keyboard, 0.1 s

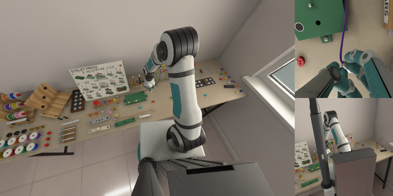R 17 772 523, 2 100 1, 77 -2 64, 24, tips 0 28 100, 15 -5 147, 10 11 146, -11 12 147, -15 -5 147. Base. Camera 837, 0 88 48, 100 0 0

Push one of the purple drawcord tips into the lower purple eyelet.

> a3 r24 s1 q4 x15
